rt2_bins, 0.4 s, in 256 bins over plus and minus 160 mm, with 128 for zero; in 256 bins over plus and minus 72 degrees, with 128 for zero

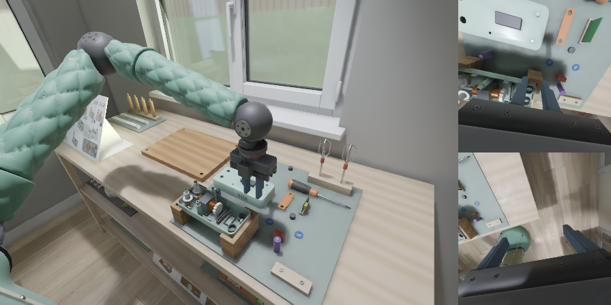R 564 -479 317, 0 0 -100, 0 -100 0, 110. L 623 -56 130, -1 1 -100, 10 -100 -1, 27. Base. Camera 263 -336 553, 60 59 -54, 67 -74 -7

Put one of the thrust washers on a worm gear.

0 128 128 128 128 128 128 0 146 103 80 128 128 128 192 128 128 128
